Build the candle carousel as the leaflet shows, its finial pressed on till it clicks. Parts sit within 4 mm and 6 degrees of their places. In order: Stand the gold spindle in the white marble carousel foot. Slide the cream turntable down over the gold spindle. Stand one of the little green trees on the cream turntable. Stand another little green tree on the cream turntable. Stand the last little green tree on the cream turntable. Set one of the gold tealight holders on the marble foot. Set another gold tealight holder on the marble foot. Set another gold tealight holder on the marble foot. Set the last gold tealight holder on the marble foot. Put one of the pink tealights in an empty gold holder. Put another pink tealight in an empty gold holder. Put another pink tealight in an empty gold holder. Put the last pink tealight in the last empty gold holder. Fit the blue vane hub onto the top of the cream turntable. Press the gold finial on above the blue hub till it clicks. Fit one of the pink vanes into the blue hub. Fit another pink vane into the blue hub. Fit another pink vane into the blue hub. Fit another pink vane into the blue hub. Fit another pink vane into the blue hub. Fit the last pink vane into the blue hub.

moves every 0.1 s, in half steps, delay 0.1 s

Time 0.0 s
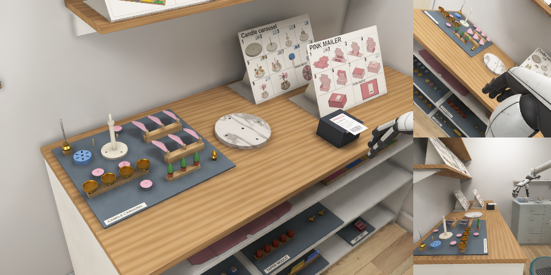C537 R634667454500600500426500567136t521485675i530648677m506649678r482650673l460647646e613581347

hold
R500494498
R500484498e500484500
R498468500e500466500
R498456500e500456500
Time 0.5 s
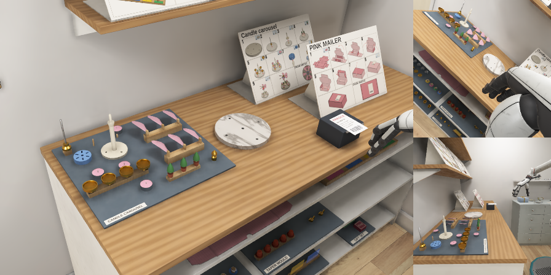C537 R634664454500600500426500567136t521485675i530648677m506649678r482650673l460647646e613580347

R500446500e500456498
R500448498e500458498
R500452498e500458498
R498460498e500458500
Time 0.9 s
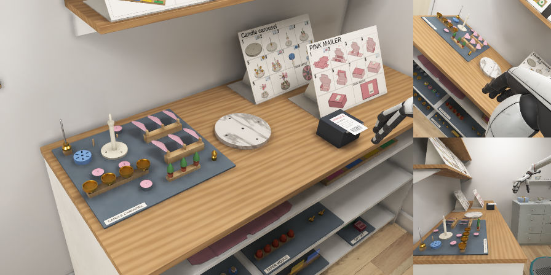C537 R634654454500600500426500567136t521485675i530648677m506649678r482650673l460647646e613571347

R500460500e500458500
R500458500e500458500
R500460500e500460500
R498464498e500460500
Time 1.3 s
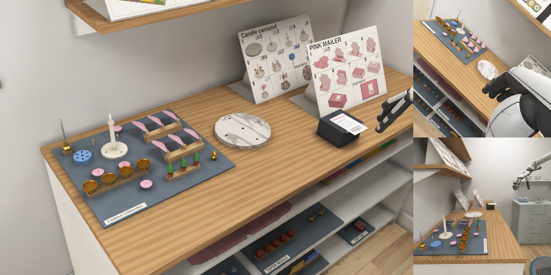C537 R634643455500600500426500567136t521485675i530648677m506649678r482650673l460647646e613559347

R498472498e500460502
R498484498e500474502
hold
hold
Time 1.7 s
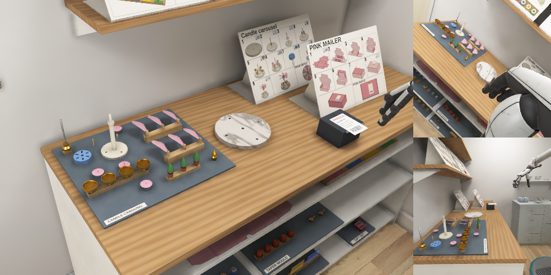C537 R634640454500600500426500567136t521485675i530648677m506649678r482650673l460647646e613554347

hold
hold
R500498500
B505499498
B515496493
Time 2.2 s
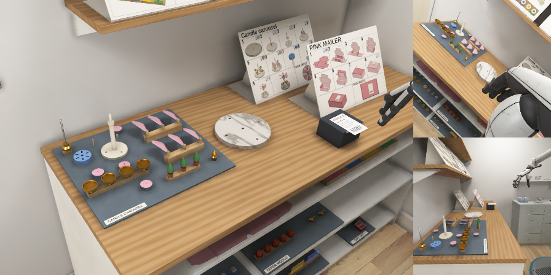C537 R634640454500600500426500567136t521485675i530648677m506649678r482650673l460647646e613554347

B528492487
B539488483
B548486479
B554484475
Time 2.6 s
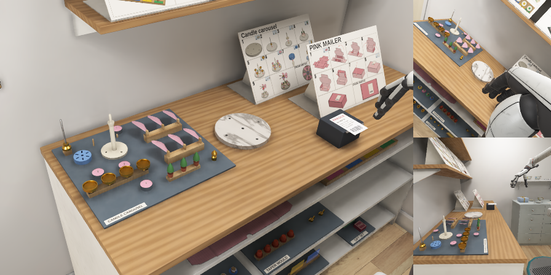C537 R632640466500600500429500570136t521484675i530648677m506649678r482650673l460647646e605554362

B558482473
B560481472
B560482473
B556483474
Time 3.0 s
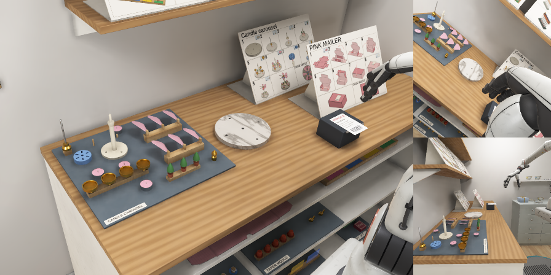C537 R630640485500600500434500575136t521484675i530648677m506649678r482650673l460647646e597554380

B549486477
B541488481
B530491486
B518495492
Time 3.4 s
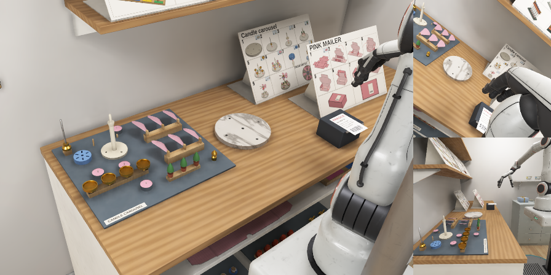C537 R628640504500600500439500580136t521484675i530648677m506649678r482650673l460647646e589554402

hold
hold
hold
hold
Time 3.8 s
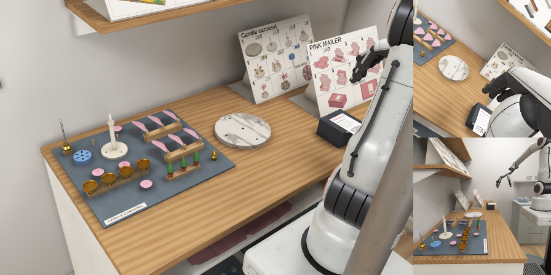C537 R629640507500600500441500580136t521484675i530648677m506649678r482650673l460647646e588554406

hold
Ri499500500m500496500
Ri497500500m500472496r500482502l500495503
Ri494500500m501433475r500445491l503462510
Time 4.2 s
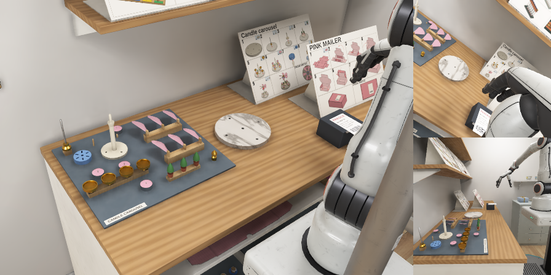C537 R629640507500600500441500580136t521485675i530649677m506648678r482650673l460647646e588554406

Ri493500499m502423441r502414454l509421491
Rm503448437r504431429l510417449
Rm502482457r502470439l505452434
Rr501495472l500491455
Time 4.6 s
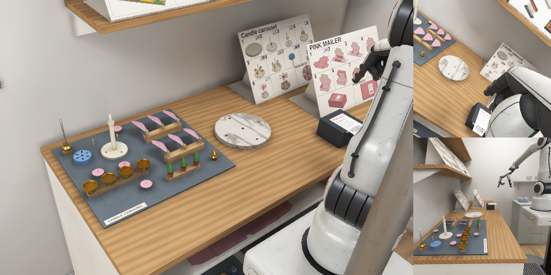C537 R629640507500600500441500580098t521484675i522644678m508563615r485557614l470555617e587554406

Rm500500495l499503482
Rt509504501i505506498r501500497
Rt507510502i509506499l501500498
Rt504527504i508486504
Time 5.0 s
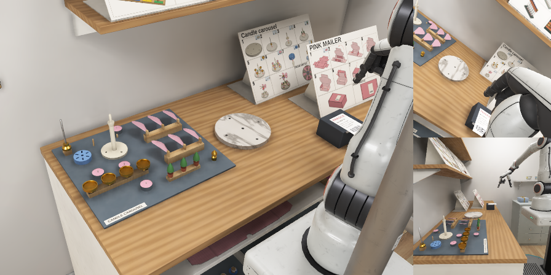C537 R629640507500600500441500580095t526487676i525643678m509562606r486557598l469556586e587554406

Rt499539504i505483504
Rt500537502i502483504
Rt501527499i500483502
Rt501516497i499483501
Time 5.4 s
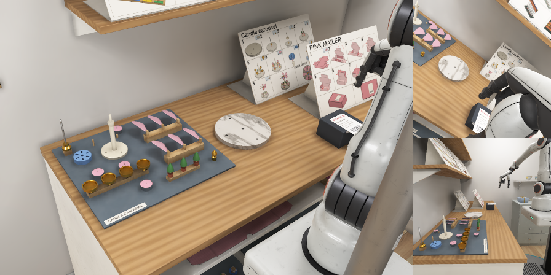C537 R629640507500600500440500580045t528528680i532627682m509562606r486557597l469556587e588554406

Rt501510498i499486501
Ri500489500
Rt501502499i500492499
Rt500501499i500496499
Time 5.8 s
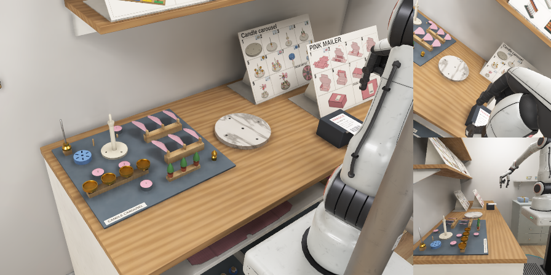C537 R629640507500600500441500580022t529541678i531608683m509562606r486557597l469556587e588554406

Ri500496499
Ri500493499
hold
Ri499494498
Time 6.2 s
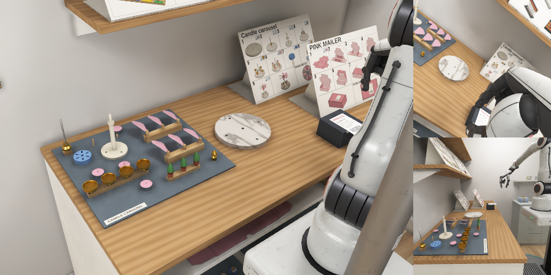C537 R629640507500600500441500580018t529542677i531600682m509562606r486557597l469556587e588554406

hold
R498498498i499496498
Ri500495498
Ri500495498
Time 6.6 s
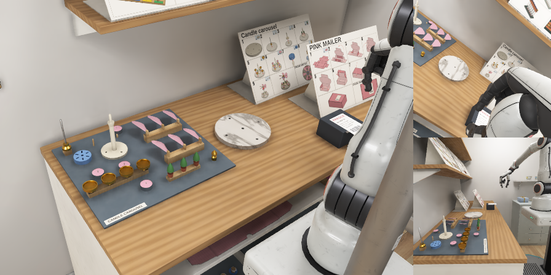C537 R628640507500600500441500580014t529542677i530593679m509562606r486557597l469556587e587554406

hold
hold
R482486500
R460476504
R435478508
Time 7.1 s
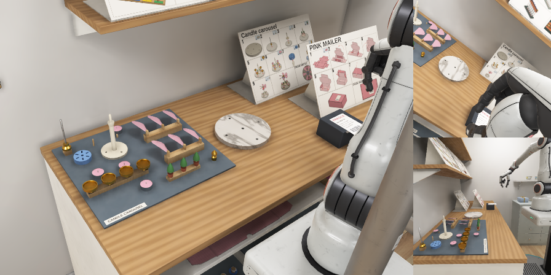C537 R626638507500600500441500580013t529542677i530590678m509562606r486557597l469556587e586554404

R413486512
R395492512500500502500
R383496513
R377500514502500504500
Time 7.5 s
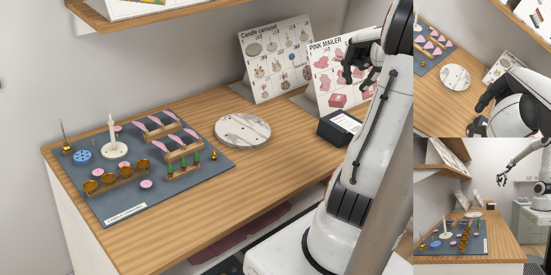C537 R606635510500600499441500580013t529542677i530590678m509562606r486557597l469556587e581554397

R377502514
R379504512505502506500
R378506510
R376508510505502506500
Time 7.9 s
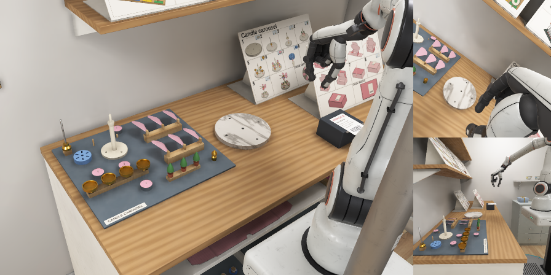C537 R583636513499600500441499581013t529542677i530590678m509562606r486557597l469556587e580554392

R376510510505500506500
R376510508505500508500
R378510508
R378510506505502508500
